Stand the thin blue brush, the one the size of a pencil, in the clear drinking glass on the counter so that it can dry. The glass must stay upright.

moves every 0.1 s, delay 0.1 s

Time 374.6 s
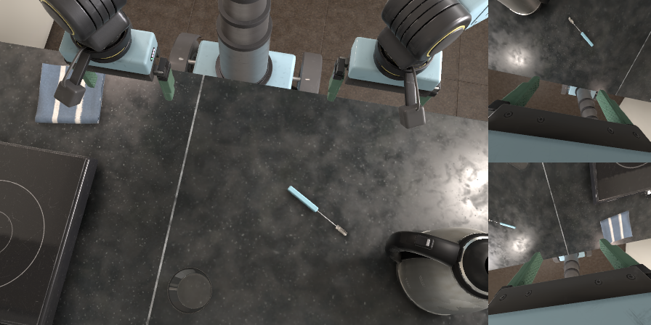C573 R454657326500600501402500518110e404615380 L546659323500600499401500517110e604618368

hold
L499504496500498500500
L498510491500495500500
L496518485500491500500
L494524480500486500490
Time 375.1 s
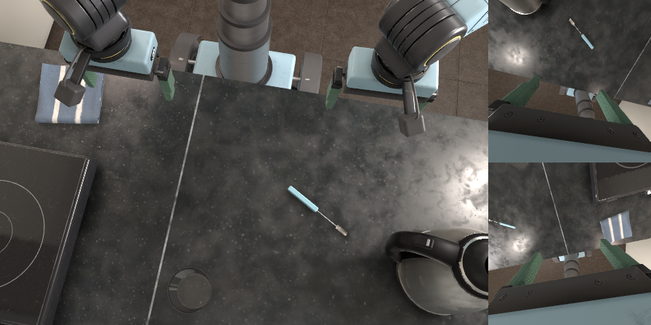C573 R455657326500600501402500518110e404615380 L545663319500600499400500509110e603619366

L494528477500483500500
L494529476500482500482
L494530476500482500500
L493530476499482500477
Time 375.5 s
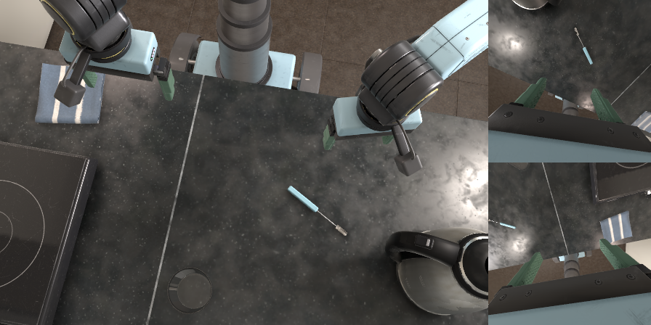C573 R455657326500600500402500518110e404615380 L543674310500600500401500486082e598622361

L493532477499482500500e484508488
L494532478500481500479
L495532479500481500500
L495534480499482500491
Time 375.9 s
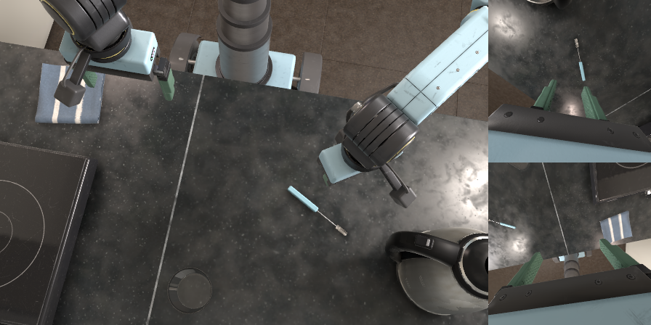C573 R454657326500600500402500518110e404615380 L539690299500600501411500455047e589628354

L496534482499482500500
L496535484500482500500
L496534487500483500500
L497531491499485500500
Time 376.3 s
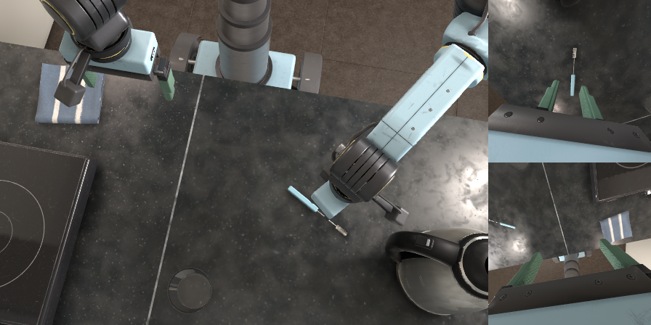C573 R454657326500600500402500518110e404615380 L538704292500600501424501435040e584634350

L499526495499488500500
L500521498500492500500
L500513499
hold
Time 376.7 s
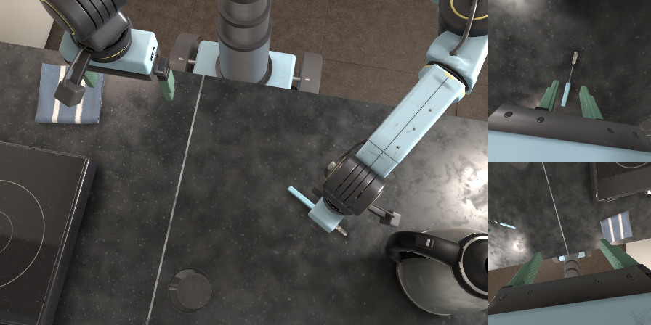C573 R455657326500600501402500518110e404615380 L537715290500600501435501424040e580641348

L500500500499500500500
hold
hold
L502505498
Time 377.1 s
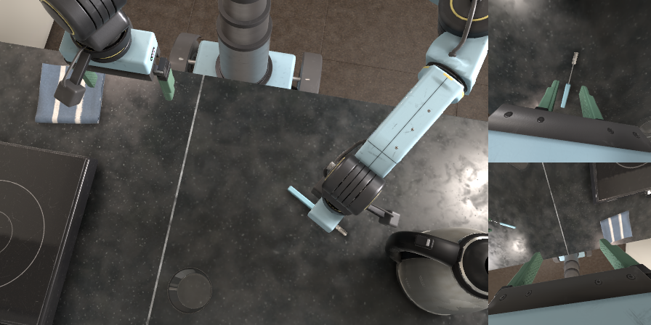C573 R455657326500600501402500518110e404615380 L537715290500600500435500424040e580641348

L506513495
L507520494
L505523495500499500500
L503520497
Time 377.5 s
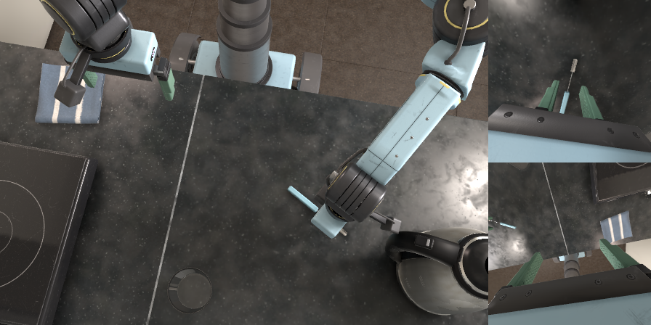C573 R455657326500600501402500518110e404615380 L540721288500600500436500423040e580644348

L502515499
L501509500
hold
hold
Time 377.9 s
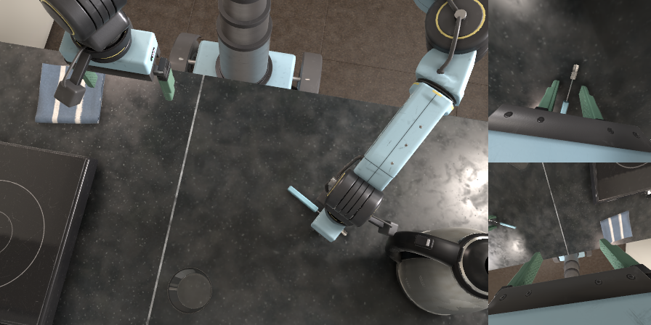C573 R455657326500600501402500518110e404615380 L540727288500600500436500423040e578648347

L500500500500500500460
hold
hold
hold
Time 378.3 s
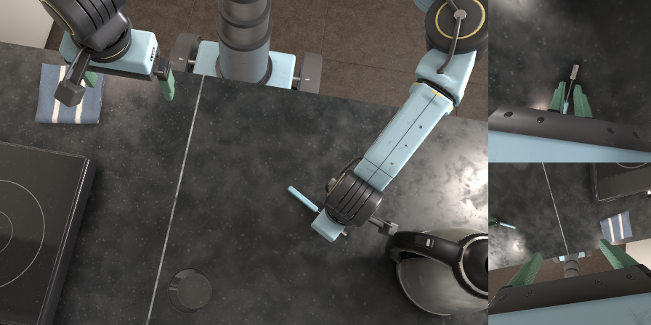C573 R455657326500600501402500518110e404615380 L540727287500600500436500423003e578649347

hold
Re500500500 L500493500500501500500e501493500
L499483500499502501500e504488501
L496471498494509501500e512480505
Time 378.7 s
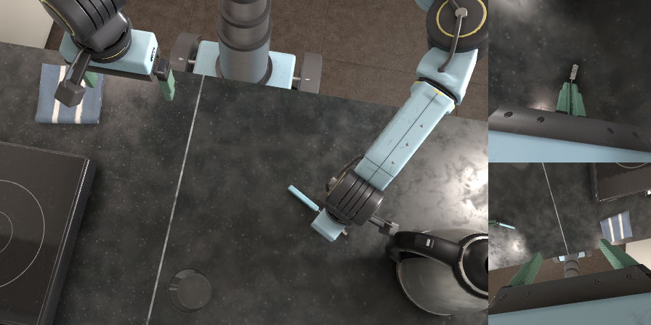C573 R454657326500600501402500518110e404615380 L540723287500600499435499424002e579646347

L494461497488518501500e519474508
L488455497484524500500
L483455498482526499500
L476456498481527497500
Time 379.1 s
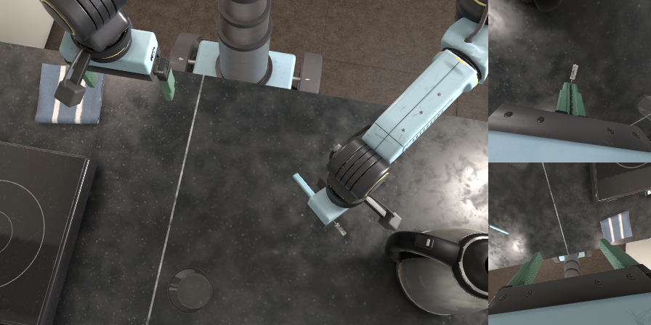C573 R455657326500600501402500518110e404615380 L536708287497598480416487447002e585637350

L471460499481527495500
L465463500480526493500
L460467500480525492500
L460474501481523491500
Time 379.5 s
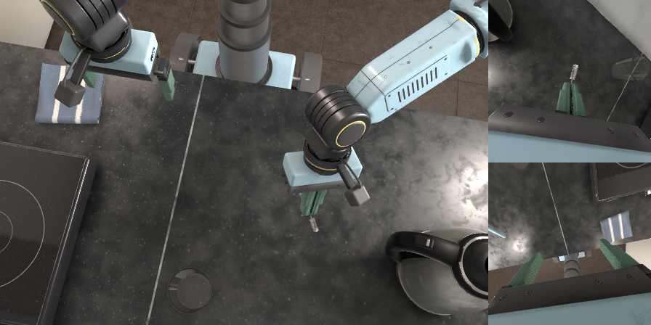C573 R455657326500600501402500518110e404615380 L520689286492587451401487494002e586626353

L462480501482520491500e481484498
L469487502487514493500
L476491502493507496500
L486495501497503498500
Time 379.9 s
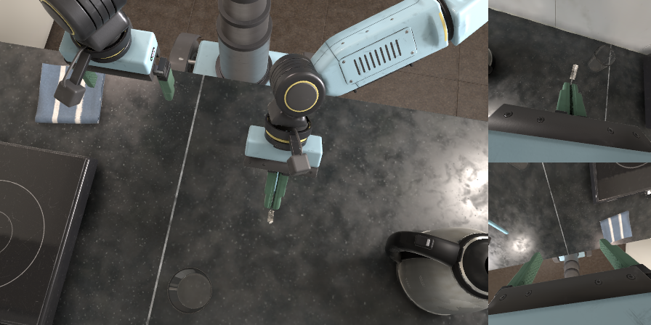C573 R454657326500600501402500518110e404615380 L507682287489577438401499517002e580621352

L494498500
hold
hold
L495498492
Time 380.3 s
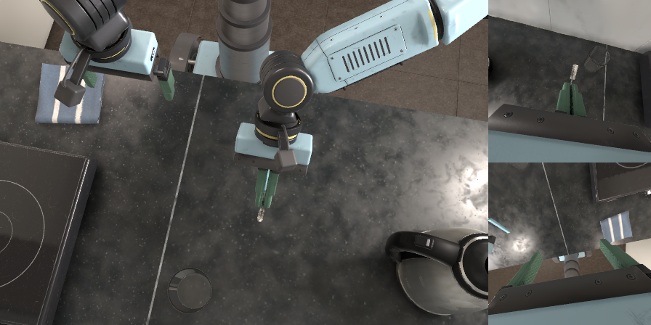C573 R455657326500600501402500518110e404615380 L505682287488576436402500518002e577620352

L488496482498500501500
L479492472493500502500
L474488465489500502500
L470486460486500503500
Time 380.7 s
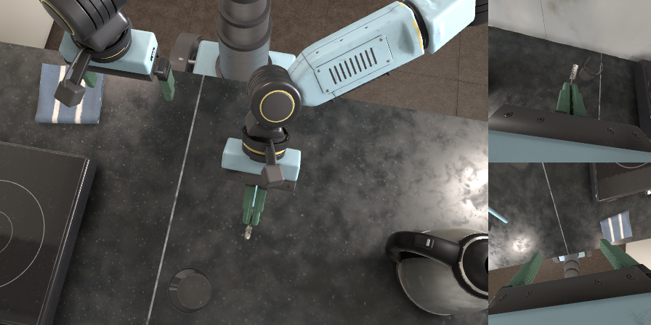C573 R455657326500600501402500518110e404615380 L498679278487572432402500518002e571622350

L468486458484500503500
L467488458482500503500
L466493458482500504500
L469505461483500504500
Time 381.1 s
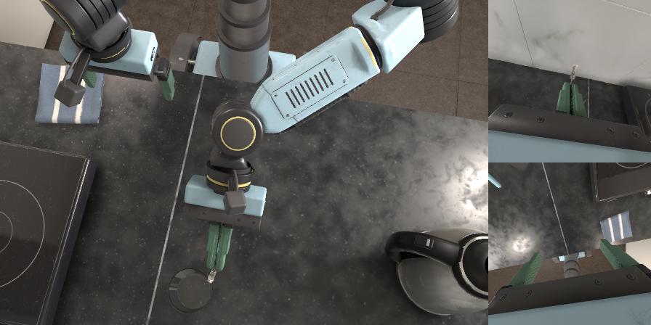C573 R454657326500600500402500518110e404615380 L483673257484551415402500518002e551630346

L472517466483500503500
L480532477487500502500
L488542488493500501500
L495540495497500501500
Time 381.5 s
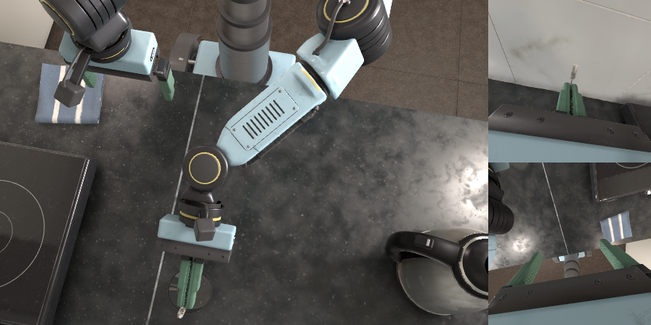C573 R454657326500600501402500518110e404615380 L473685246483534408402500518002e535647346

L498533498
L500525500
L499518501
L500513500
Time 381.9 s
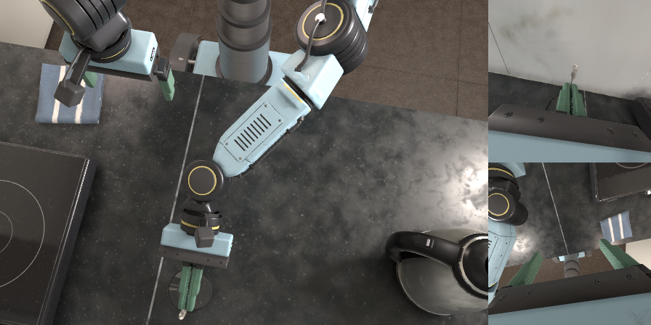C573 R454657326500600501402500518110e404615380 L473696245483533407402499518002e532655348

L500509500
hold
L500501500
hold
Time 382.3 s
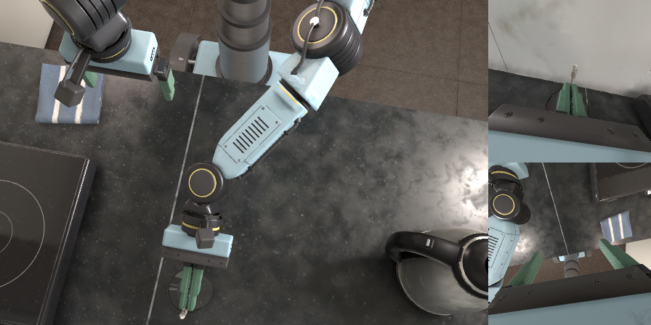C573 R455657326500600501402500518110e404615380 L473699245483533407402499518002e530658348

hold
L500502496504500499500
L499503493508500498528
L499502495506500499500
hold
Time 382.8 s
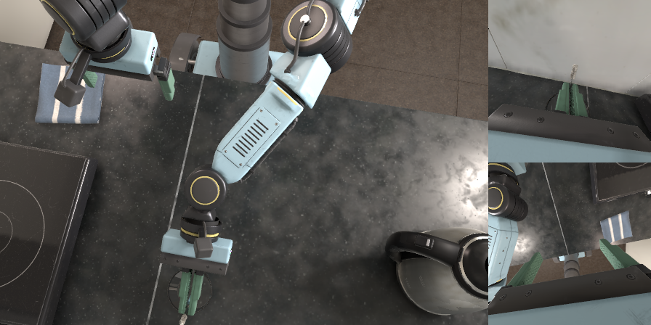C573 R454657326500600501402500518110e404615380 L472700243484541410402499518019e525659350

hold
L500499501500500500504
L501497506
L502493514500500500526
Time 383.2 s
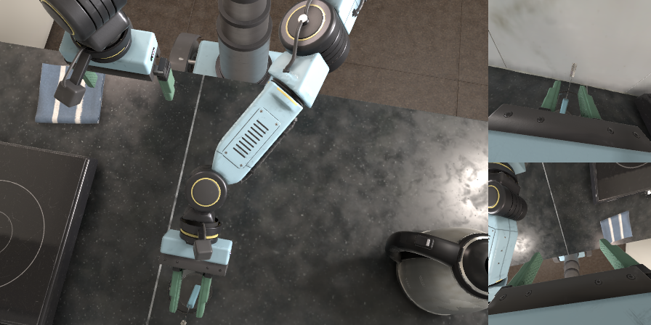C573 R454657326500600501402500518110e404615380 L472699244483541410402499518035e528658349

L505488522
L506483529500500500540
L507478533500500500530e531466493
L506476534500500500535e526467497
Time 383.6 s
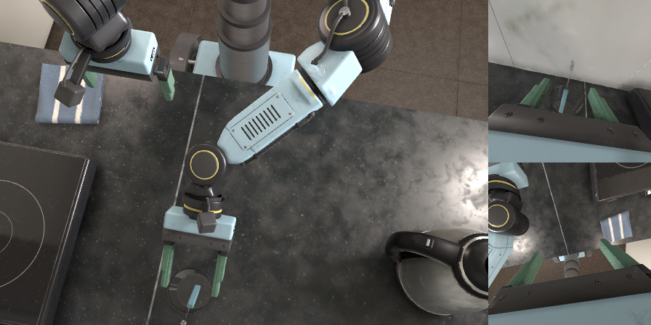C573 R454657326500600501402500518110e404615380 L475694255484540410402499518082e539648346

L505477529
L505479524
L503484517
L502488511
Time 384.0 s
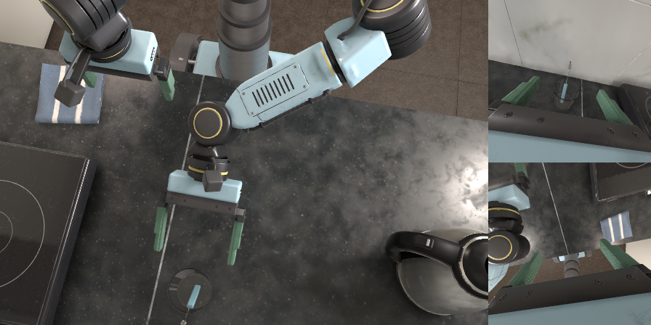C573 R455657326500600501402500518110e404615380 L477683268483540410402499518110e550635345

L501494505
hold
hold
hold
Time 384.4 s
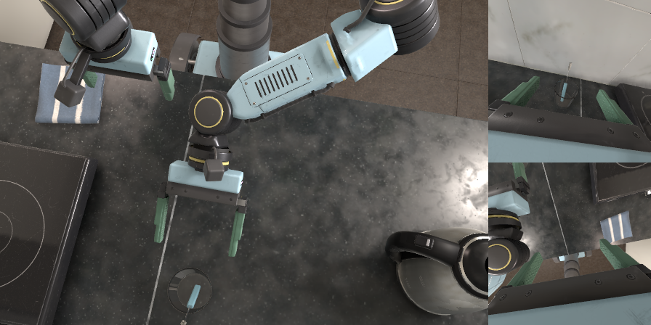C573 R455657326500600501402500518110e404615380 L477682269484540410402500518110e551633345

hold
hold
hold
hold
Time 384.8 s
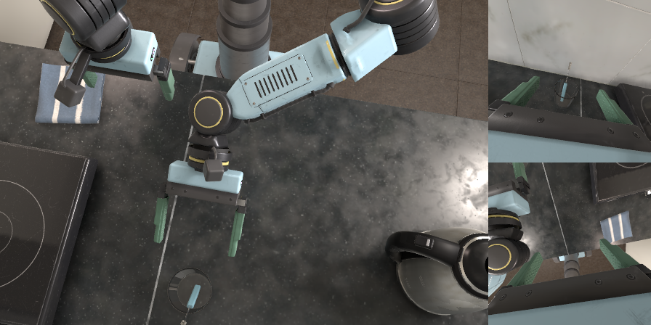C573 R455657326500600501402500518110e404615380 L477682269484540410402500518110e551633345

hold
hold
hold
hold
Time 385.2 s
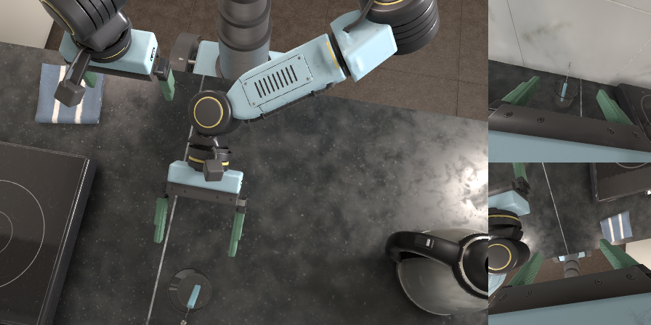C573 R455657326500600501402500518110e404615380 L477682269484540410402500518110e551633345

done
